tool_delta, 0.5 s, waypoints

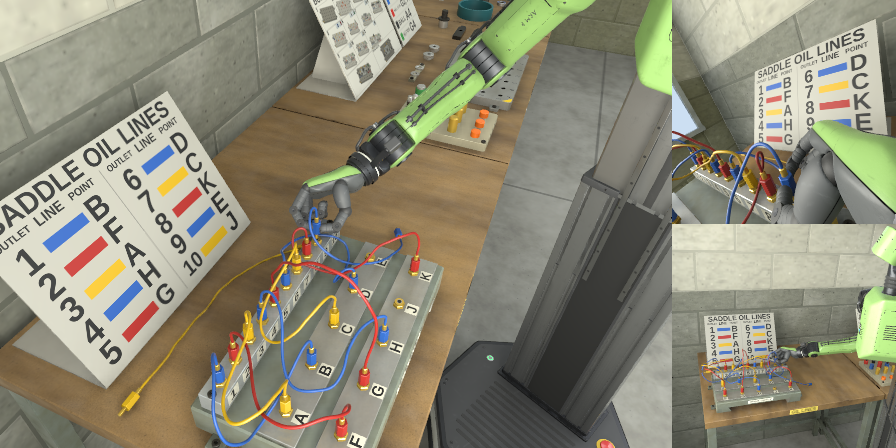R -21 593 657, -16 57 -81, -99 -10 12, 1, tips 17 35 105, 19 58 107, 6 45 63, -10 43 56. Base. Camera 706, 2 65 76, 100 -3 0

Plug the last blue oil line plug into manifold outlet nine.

R491499506498489502499t502516491i504482486m500500500r500499500 B500500500
